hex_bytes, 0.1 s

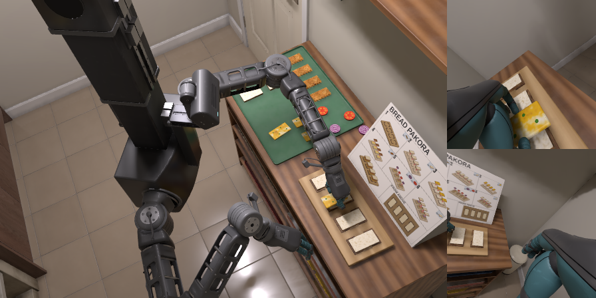R 4 1270 449, 0 100 0, 98 0 -21, 96, tips 15 -12 123, 21 106 124, 4 106 125, -13 107 122. L 185 1537 711, -1 100 2, -39 -2 92, 26, tips 16 -19 107, 17 -75 108, 7 -45 64, -10 -42 57. Base. Camera 2404, -12 84 53, 99 14 0

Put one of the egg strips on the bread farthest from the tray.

8008008008008008000008008008008008008008008008008008008007DE6D680F7F6808811E22800800800800800800800800800800800800800800800
